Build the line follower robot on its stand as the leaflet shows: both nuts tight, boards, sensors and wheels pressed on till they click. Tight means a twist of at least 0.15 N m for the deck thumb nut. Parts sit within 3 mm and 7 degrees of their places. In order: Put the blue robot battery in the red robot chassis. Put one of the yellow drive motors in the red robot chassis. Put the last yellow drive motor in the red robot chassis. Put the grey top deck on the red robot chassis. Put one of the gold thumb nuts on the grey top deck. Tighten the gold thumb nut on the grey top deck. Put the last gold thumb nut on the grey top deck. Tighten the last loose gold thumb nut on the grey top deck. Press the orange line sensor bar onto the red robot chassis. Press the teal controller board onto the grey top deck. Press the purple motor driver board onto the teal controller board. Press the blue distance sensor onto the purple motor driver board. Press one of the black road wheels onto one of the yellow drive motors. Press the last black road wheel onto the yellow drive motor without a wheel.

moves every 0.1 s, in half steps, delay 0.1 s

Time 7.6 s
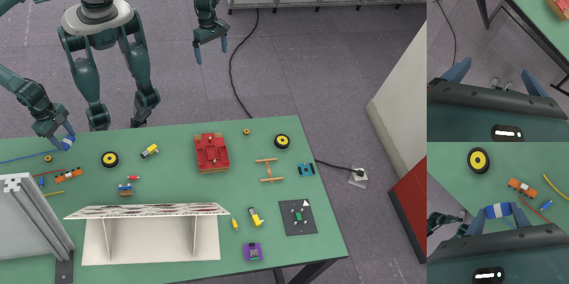C556 R409776428532594487464500407045e329717477 L528762523520595474420500440110e543719607

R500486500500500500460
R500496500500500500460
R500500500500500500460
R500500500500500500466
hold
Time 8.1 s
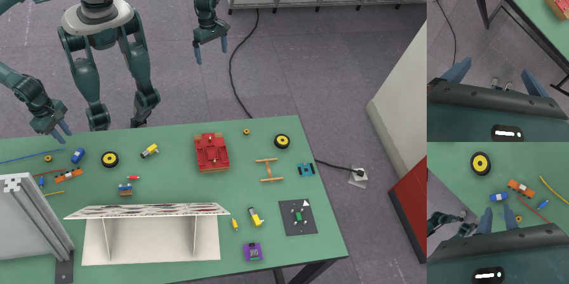C556 R409774428532594487464500407017e329717477 L528762523520595474420500440110e543719607

hold
hold
R496516500494500485540
R490534503489500469540
R481554506482502453540
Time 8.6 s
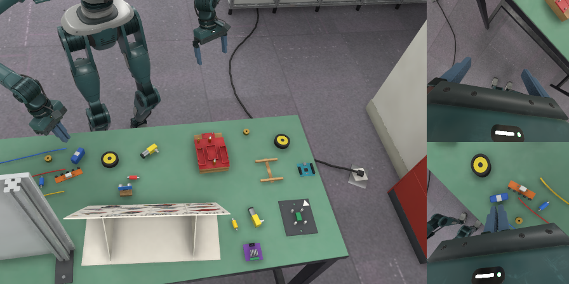C556 R408777428542589484464500407013e324717481 L528763523519595474420500440110e543719607

R479558507478502441540
R481546506482502453540
R484526500487502473540
R493512500493502488533
hold
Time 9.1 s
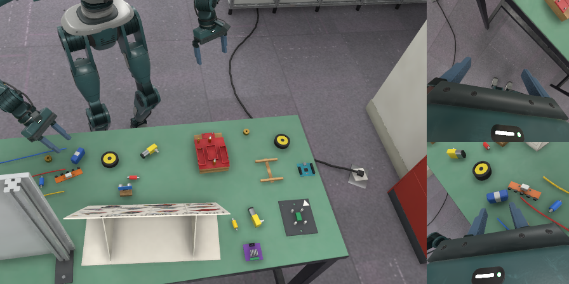C556 R404787429568568472462499407058e315718489 L528762523519595474420500440110e543719607

R500500500
hold
hold
R511510496499500498500
R523522492
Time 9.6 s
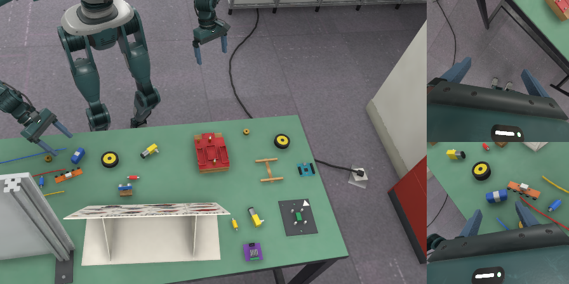C556 R405788429569567471462499407073e315719489 L528762523520595474420500440110e543719607

R531532489
R534534487
R531530487499500498500
R524522489
R513514495
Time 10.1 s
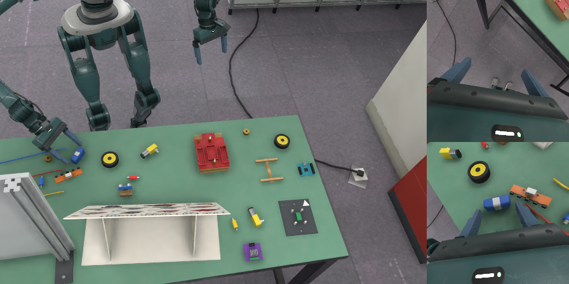C556 R413796426569566471462500407073e323727485 L528762523520595474420500440110e543719607

R506506499
R502502499
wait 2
R500500500500500500460
R500500500500500500460
R500500500500500500460
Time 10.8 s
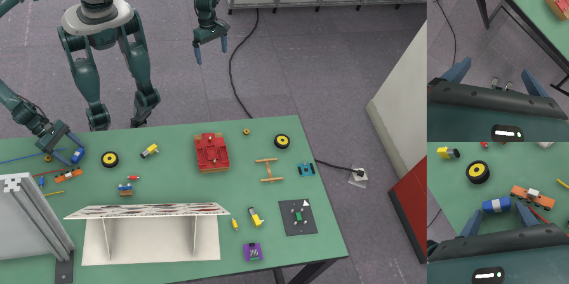C556 R414797426569566471462499407067e323727485 L528762523520595474420500440110e543719607

R500500500500500500460
R500500500500500500460
R500500500500500500490
R500500500500500500490
R500500500500500500490
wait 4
R500490500
R500476500
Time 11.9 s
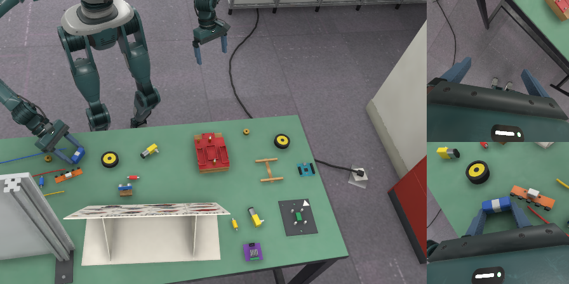C556 R414796426569566471462499407055e323727485 L528762523520595474420500440110e543719607

R500452500
R500430500
R502408499
R502400499
R500416500
